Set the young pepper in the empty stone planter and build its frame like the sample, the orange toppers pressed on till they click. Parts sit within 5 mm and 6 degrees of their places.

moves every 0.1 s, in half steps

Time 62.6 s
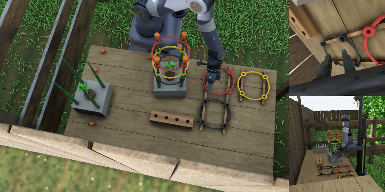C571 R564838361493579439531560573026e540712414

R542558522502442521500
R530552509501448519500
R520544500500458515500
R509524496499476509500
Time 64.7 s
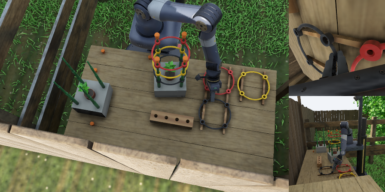C571 R570859355504579439495561579007e547731405

R497494499
R497474497500504500500
R492448492500508500500
R483424481500516500500
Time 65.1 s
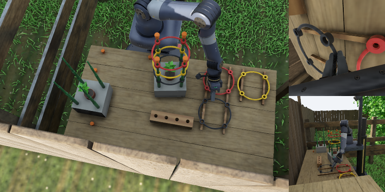C571 R569852354502580439498561579007e545726406

R474412470498522501500
R465408458498526501500
R457414451500528500500
R449416446500530500500
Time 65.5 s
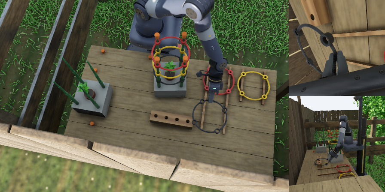C571 R563835345492579440512561578007e536714407

R445422447500528500500
R443422446500528500500
R441424447498526501500
R438426450498526501500
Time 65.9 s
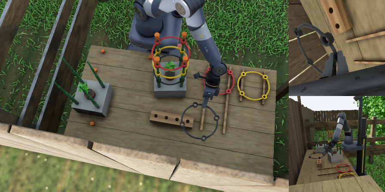C571 R550816332478579443529561574007e526706406

R434426452498524501500
R429426456500524500500
R425428462500522500500
R421430468498520501500
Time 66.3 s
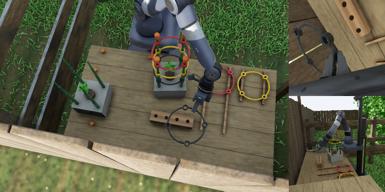C571 R536803323470580448540560569007e516700406

R419430473498520501500
R416430481500520500500
R415430488500520500500
R412432498498520501500
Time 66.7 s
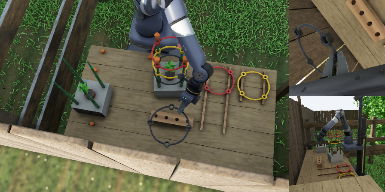C571 R516786318462580453551561561007e506694409

R412434507499520503500
R409436517501518502500
R409436521500518500500
R409440527498520501500
